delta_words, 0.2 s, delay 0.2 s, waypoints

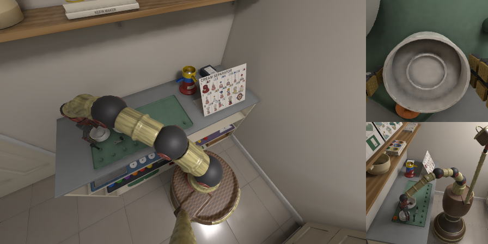R -584 791 391, 1 100 0, -31 0 -95, 128. Base. Camera 816, 1 85 53, 100 -1 0

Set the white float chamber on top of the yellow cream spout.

R up 1 cw 1 close 28 B500500500
